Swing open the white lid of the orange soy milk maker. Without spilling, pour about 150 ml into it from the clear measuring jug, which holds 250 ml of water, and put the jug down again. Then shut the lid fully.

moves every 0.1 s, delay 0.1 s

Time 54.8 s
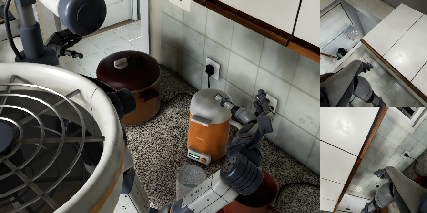C539 R541630420466489593591522536096t515488623i521606624m504606625r487607622l472604602e490681366 L435644510600491502505530405096t515512623i521394624m504394625r487393622l472396602e374598498

hold
R500502500 L500502500
R500507500e500507500 L500507500e500507500
R500514500e501515500 L500514500e500514500
R500520500e500520500 L500519500e500519500
R500524500e497522500 L500524500e500524501
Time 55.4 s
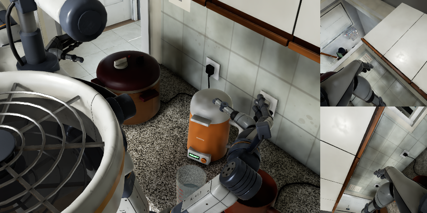C539 R541636420466489593591522536096t515488623i521606624m504606625r487607622l472604602e489686366 L435649510600491502505530405096t515512623i521394624m504394625r487393622l472396602e374604499

R500526500e496522500 L500526500e499527501
R500523500e498521500 L500523500e499523500
R500520500e500520500 L500520500e500520500
R500519500e501520500 L500519500e501519500
R500520500e501521500 L500520500e500520500
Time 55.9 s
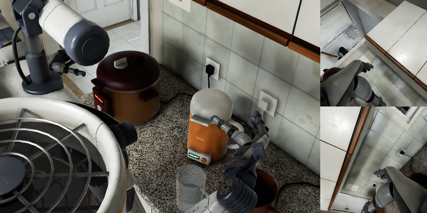C539 R541648420466489593591522536096t515488623i521606624m504606625r487607622l472604602e488698366 L435662510600491502505530405096t515512623i521394624m504394625r487393622l472396602e373616499

R500521500e500521500 L500521500e500521500
R500520500e500520500 L500520500e500520500
R500520500e500520500 L500521500e500521500
R500519500e501520500 L500520500e500519500
R500519500e501520500 L500519500e500519500
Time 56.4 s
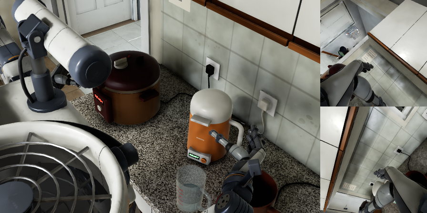C539 R541659420466489593591522536096t515488623i521606624m504606625r487607622l472604602e488709367 L435673510600491502505530405096t515512623i521394624m504394625r487393622l472396602e373628499

R500519500e502520500 L500518500e500518499
R500514500e505519499 L500514500e501513498
R500508500e504512499 L500508500
R500502500
L500500500
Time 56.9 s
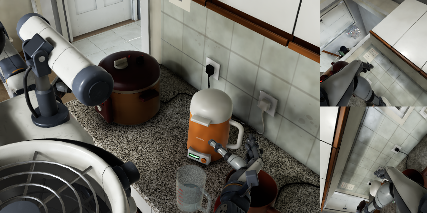C539 R541665420466489593591522536096t515488623i521606624m504606625r487607622l472604602e490716366 L435679510600491502505530405096t515512623i521394624m504394625r487393622l472396602e374633498

hold
hold
L505505495503499502500
L509511490506498505500
L514516485508496508500
L518520480510495510500
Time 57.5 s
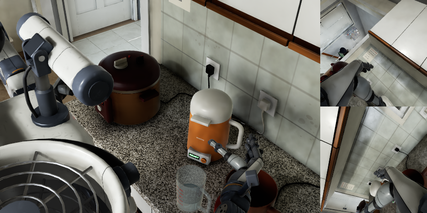C539 R541665420466489593591522536096t515488623i521606624m504606625r487607622l472604602e490716366 L438683507600495504505536407096t515512623i521394624m504394625r487393622l472396602e373639500

L520523478511495511500
L521523478512496511500
L522523478512495512500
L523522479512495512500
L525521480513495512500
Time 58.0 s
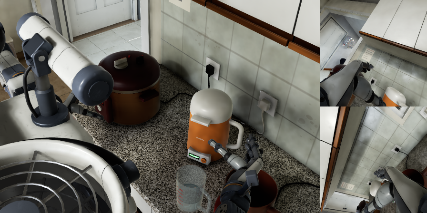C539 R541665421466489593591522536096t515488623i521606624m504606625r487607622l472604602e490716366 L449696495598514515505556417096t515512623i521394624m504394625r487393622l472396602e373661501

L528519483513495512500
L532516485512495512500
L535514487512495512500
L538512490512495512500
L541509493513495512500
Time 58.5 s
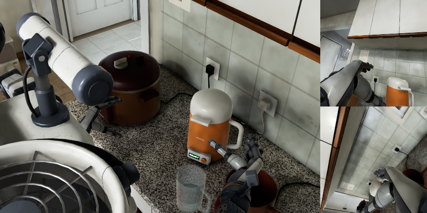C539 R541665420466489593591522536096t515488623i521606624m504606625r487607622l472604602e490716366 L466706487591530529498573432096t515512623i521394624m504394625r487393622l472396602e381683497

L544507496513495512500
L548505497512495513500e535531494
L550502499512495512500e540526495
L551501501512495512500
L551500503512495511500
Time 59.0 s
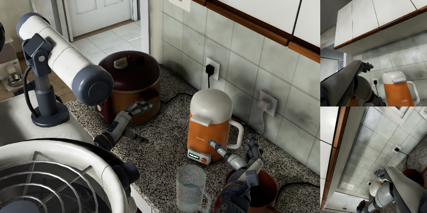C539 R541665421466489593591522536096t515488623i521606624m504606625r487607622l472604602e490716366 L492709486579540546486585450096t515512623i521394624m504394625r487393622l472396602e400700493

L551500503511496511500
L550500503511496511500
L547500503511496510500
L537500502508496508500e536502493
L527500502506497506500
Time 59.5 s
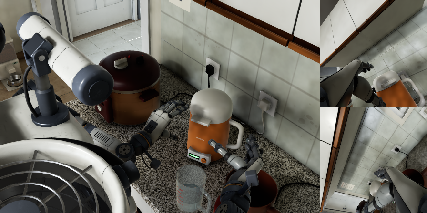C539 R541665421466489593591522536096t515488623i521606624m504606625r487607622l472604602e490716366 L518709488567544560472590466096t515512623i521394624m504394625r487393622l472396602e423705488

L515500502
L504501501501500501500
hold
hold
hold
hold
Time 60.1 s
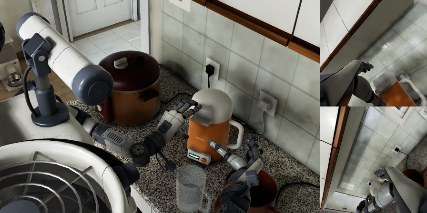C539 R541665420466489593591522536096t515488623i521606624m504606625r487607622l472604602e490716366 L523709489564544563469590469096t515512623i521394624m504394625r487393622l472396602e427705487

L507500508
L514500515
L518500518
L519500519
L518499519
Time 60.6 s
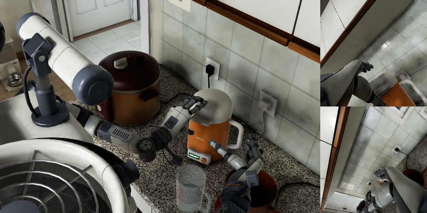C539 R541665420466489593591522536096t515488623i521606624m504606625r487607622l472604602e490716366 L530709496564544563469590469096t515512623i521394624m504394625r487393622l472396602e430703488

L517497518
L512492512501500500500
L506486506e505493507
L502479503501501498500e502492509
L501473503502502497500
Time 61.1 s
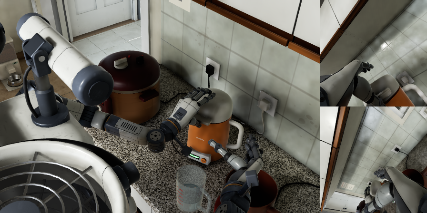C539 R541665420466489593591522536096t515488623i521606624m504606625r487607622l472604602e490716366 L536704502564543563470590470096t515516622i521394624m504394625r487393622l472396602e434700490

L501467504503502497500t501495502
L502462507504503496500t501494502
L504460510505503495500t500494502
L507461513505503495500t500494502
L509465517504504496500
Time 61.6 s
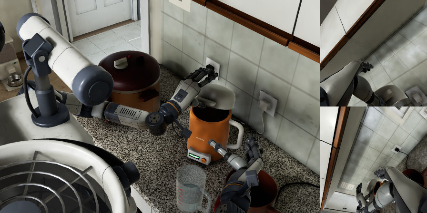C539 R541665420466489593591522536096t515488623i521606624m504606625r487607622l472604602e490716366 L538684506571533563475594478096t515512623i521394624m504394625r487393622l472396602e434694496

L511466521503504497500e503480514
L513470524502503498500
L515473527501503499500
L517477530500504500500t500498501
L519480532500504500500
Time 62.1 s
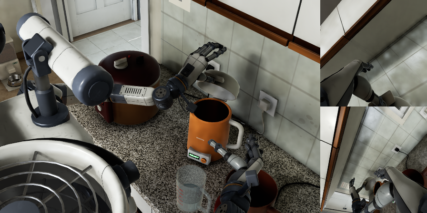C539 R541665420466489593591522536096t515488623i521606624m504606625r487607622l472604602e490716366 L546668520576529558476596482096t515511624i521394624m504394625r487393622l472396602e437684502

L518486531500503500500
L517490529500503500500t499499500
L515494524500503500500t499500500
L511496520500502500500
L504498512t500501500
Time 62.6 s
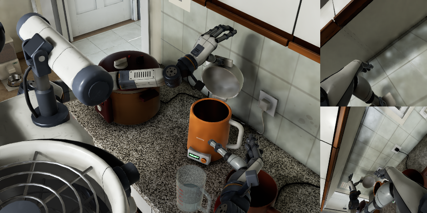C539 R541665420466489593591522536096t515488623i521606624m504606625r487607622l472604602e490716366 L554662535579530554476596483096t515511624i521394624m504394625r487393622l472396602e443678502

L497499504500501500500t500501500
L483498493t500502500
L471498482
L468498479e470502511
L473498482
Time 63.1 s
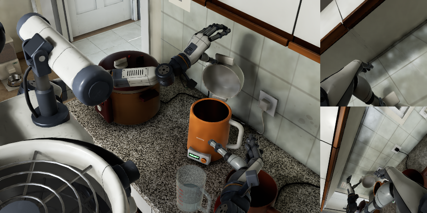C539 R541665420466489593591522536096t515488623i521606624m504606625r487607622l472604602e490716366 L545661530579529553476596483096t515512623i521394624m504394625r487393622l472396602e433679506

L485500490
L495501497500500500500
hold
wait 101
Lt500503499i500496498m500499499
Lt499510496i500489494m500492496r500496498l500498499
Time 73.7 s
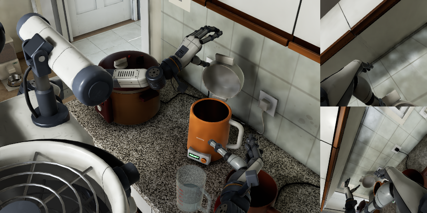C539 R541665420466489593591522536096t515488623i521606624m504606625r487607622l472604602e490716366 L541661527579529553476596484096t515513623i521394624m504394625r487393622l472396602e430679507

Lt499517491i500483490m500488493r500492495l499493495
Lt502520486i500478484m500481486r500483489l499487490
Lt501514488m500487489r500481486l499485487
Lt500507493i500491491m500491493l498486486
Lt499503496i500496495m500494495
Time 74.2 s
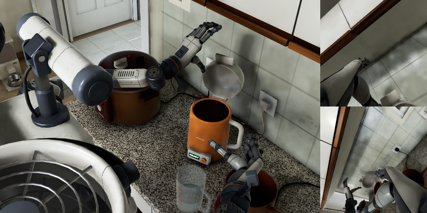C539 R541665420466489593591522536096t515488623i521606624m504606625r487607622l472604602e490716366 L541661527579529553476596484096t515535608i521372609m504374611r487373607l471380589e430679507

Lr500497497
L500501499t500497503i500507505m500504504r500505504l501503503
L494507495497502500500t500496504i500505504m500504504r500505504
L488515489493504500500t500496504i500505504m500504504
L480524485489505500500t500496504i500504503m500504503r500503503
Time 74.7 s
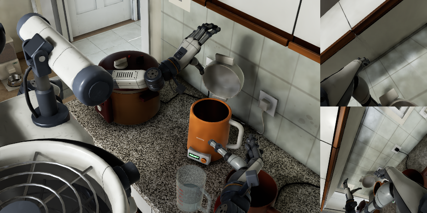C539 R541665420466489593591522536096t515488623i521606624m504606625r487607622l472604602e490716366 L538664525581532550475595480096t515533610i521376611m504375613r487375609l472383593e426680507

L475532480486507500500t500496503i500503503
L473536477484509500500t500496502r500502502
L473536476484509500500t500496502i500502501m500502501
L472537476484509501500t500499500i500501500m500500501
L472537476484509501500t500498501i500503501m500501500
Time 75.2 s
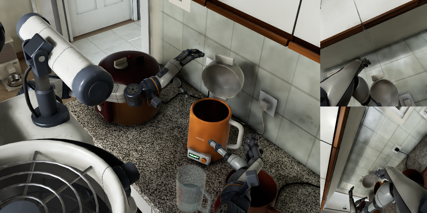C539 R541665420466489593591522536096t515488623i521606624m504606625r487607622l472604602e490716366 L524683512586543527471586458096t515527614i521380614m504379616r487378612l472384593e410685506

L472538476483509500500t500492504i500506503m500503501
L475537477483509500500t501486507i500509504m500505501
L477536478483509501500
L479534479484509501500t500507496i500494497m500497499
L482533480484510500500
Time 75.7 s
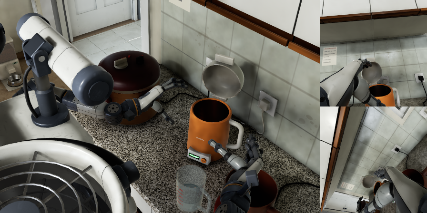C539 R541665420466489593591522536096t515488623i521606624m504606625r487607622l472604602e490716366 L510703498588547498462569439096t516516619i521387618m504382617r487378612l472383593e395687502

L484532481483510500500
L487529483483509501500i500497499e491500496
L489529484483509501500
L492527485483509500500
L494526485483509500500
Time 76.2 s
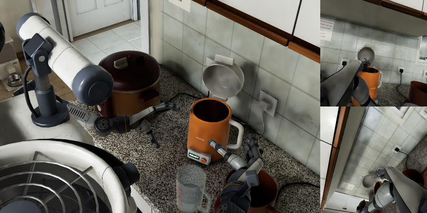C539 R541665420466489593591522536096t515488623i521606624m504606625r487607622l472604602e490716366 L503719487585541469450548428096t514527614i521378614m504379615r487378612l472383592e390689499

L497523487483509501500
L500522488483510501500
L502520489483510500500
L503519490483509500500
L504519490483509501500
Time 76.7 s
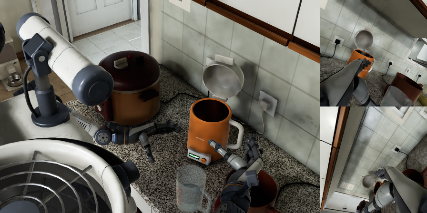C539 R541665420466489593591522536096t515488623i521606624m504606625r487607622l472604602e490716366 L503731480578528443437525426096t514527614i521378614m504378615r487378612l472383592e395692499

L504520490483509501500
L504520490483509500500
L504518490484508500500
L503514492486507501500
L502512493489506501500
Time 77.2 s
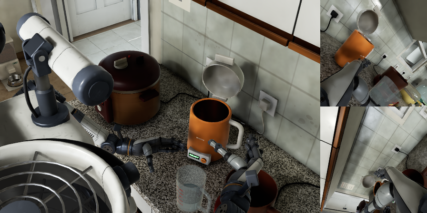C539 R541665420466489593591522536096t515488623i521606624m504606625r487607622l472604602e490716366 L505740474567509426426503433096t514527614i521379614m504378615r487378612l472383592e407695499

hold
hold
L500500500500500500500
hold
hold
L507503493t501498502i500505504m500504504r500505504l500504504
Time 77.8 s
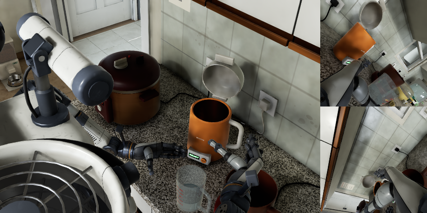C539 R541665420466489593591522536096t515488623i521606624m504606625r487607622l472604602e490716366 L505741473565505424424500435096t514527614i521379614m504378615r487378612l472383592e409695499

L515505485t501495504i500506504
L520507479t501496503i500506504m500505504r500506504
L523508477t501497502
L522508477t500498501m500502501
L520508478t500496501i500503501m500503500
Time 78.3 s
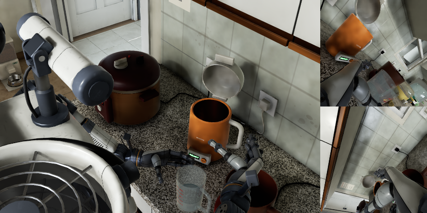C539 R541665421466489593591522536096t515488623i521606624m504606625r487607622l472604602e490716366 L514744464565505424424500435096t515522618i521385619m504384620r488384616l472388596e417702492

L518506479t500502499i501500500m500501500
L516505481t500499500i500501500
L513505485t500501499i500499499
L510504489i500499500
L506502493
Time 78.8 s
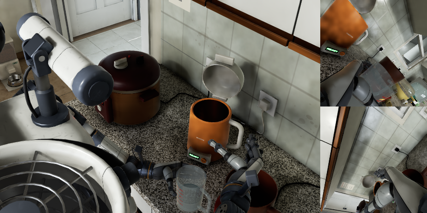C539 R541665420466489593591522536096t515488623i521606624m504606625r487607622l472604602e490716366 L523748454565505424424500435096t515521618i521386619m504385620r488384616l472388597e424707485

Lt501501500
Lt502500500
hold
Lt499495503i500507504m500505503r500506504l500510507
Lt498490506i500513506m500511505r500512505l501516510
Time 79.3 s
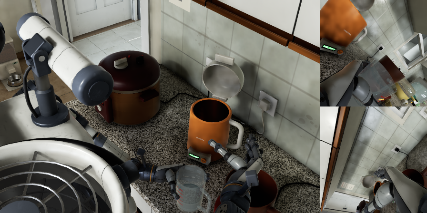C539 R541665420466489593591522536096t515488623i521606624m504606625r487607622l472604602e490716366 L524748453565505424424500435096t517521618i521385619m504385620r488384617l472388597e424707485

Li500514506m500511505r500512504
Lt500490504i500512503m500511503r500512502l501509505
Lt501501499i500498499m500510501r500514501l499500500
Lm500512500r500513500l500499500
Lt500499500i500505502m500500499r500503500
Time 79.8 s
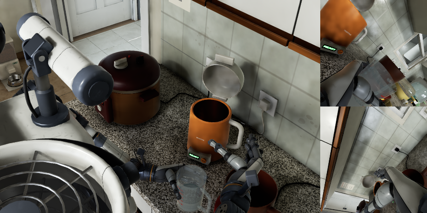C539 R541665420466489593591522536096t515488623i521606624m504606625r487607622l472604602e490716366 L524748453565505424424500435096t515516621i521395624m504402625r488404622l472402606e424707485

Lt500481505i499516504m500500501r500502500
Lt501462506i499525504m500504500r500499500l500502501
Lt502450503i499528502m500510500r500504500l500504502
Lr500506500
Lt501456501m500509500r500508501
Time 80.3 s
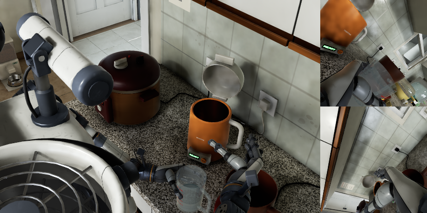C539 R541665420466489593591522536096t515488623i521606624m504606625r487607622l472604602e490716366 L524748453565505424424500435090t515508623i521401625m504405626r487405621l473403606e424707485

Lt500458501i500525502r500506501l500505502
hold
Lt500459501r501508500
L500498500
L500492500e498496505
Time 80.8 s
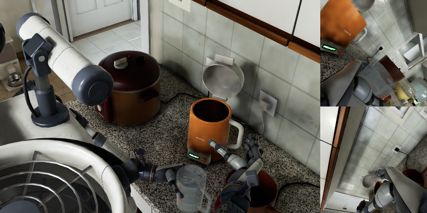C539 R541665420466489593591522536096t515488623i521606624m504606625r487607622l472604602e490716366 L524748453565506424424500435089t516507623i521402625m504405626r487406622l473404607e424707485

L501483500e494495508
L501473500t499460501r500506500l500503501e489494511
L500466501e485494511
L500461502500499500500e482495509
L500459504499499500500
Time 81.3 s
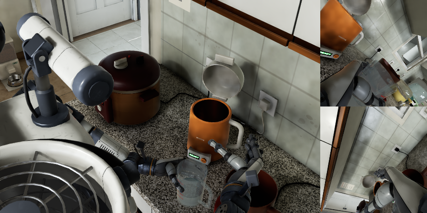C539 R542665421466489593591522536096t515488623i521606624m504606625r487607622l472604602e490716366 L524736453565506425424500434088t514507623i520402625m504405626r487406621l472404606e418704490

L501458507498498501500
L504457509497497502500
L504465507
L501475508498498500500
L500483510498497501500
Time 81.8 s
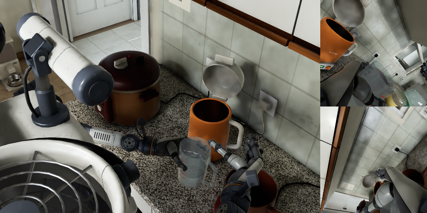C539 R541665420466489593591522536096t515488623i521606624m504606625r487607622l472604602e490716366 L525716456567505426426495433088t514507623i520402625m504405626r487406621l472404606e408712479

L501485510498497501500
L502484509498497501500
L503479510498497502500
L504469517496496503500t501461501m501510500r501507501l499503501
L506460525493493505500
